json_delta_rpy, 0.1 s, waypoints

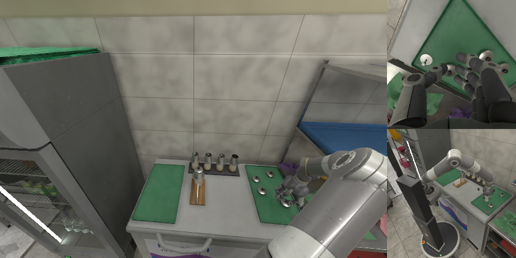R 397 -486 113, 7 3 -100, 94 33 7, 16, tips 0 -21 176, 30 18 178, 0 19 178, -30 18 178. Base. Camera 28 138 902, 83 -17 -54, -20 -98 0

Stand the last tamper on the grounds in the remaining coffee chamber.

{"arm": {"position": {"x": -42.6, "y": -29.1, "z": -16.2}, "rotation": {"roll": -1.2, "pitch": 2.9, "yaw": -0.3}, "grip": 0.10, "thumb": {"thumb_x": 0.0, "thumb_y": -0.1, "thumb_z": -0.1}, "index": {"index_x": 0.0, "index_y": 0.1, "index_z": -0.9}, "middle": {"middle_x": 0.0, "middle_y": 0.2, "middle_z": 0.1}, "ring": {"ring_x": 0.0, "ring_y": -0.3, "ring_z": -0.9}}, "base": {"forward": -0.1, "left": 0.0, "turn_left": -0.1}}
